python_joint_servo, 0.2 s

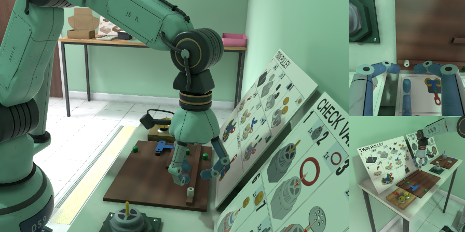R joints 12 11 90 3 65 -83, 487 -93 58, 1 0 -100, 34 94 1, 32, tips 0 -24 133, 21 12 133, -21 12 133. Torso joints 72. Base. Camera 598 -665 397, -24 91 -34, 96 27 3
arm.servo_j([0.208, 0.196, 1.578, 0.059, 1.134, -1.448])
arm.gripper.move(0.032)
arm.move_thumb(0.000, -0.024, 0.133)
arm.move_index(0.021, 0.012, 0.133)
arm.move_middle(-0.021, 0.012, 0.133)
torso.move(0.072)
base.move(0.000, 0.000, 0.000)

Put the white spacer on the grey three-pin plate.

arm.servo_j([0.208, 0.203, 1.601, 0.060, 1.105, -1.450])
arm.gripper.move(0.025)
arm.move_thumb(0.000, -0.021, 0.132)
arm.move_index(0.017, 0.009, 0.131)
arm.move_middle(-0.017, 0.010, 0.131)
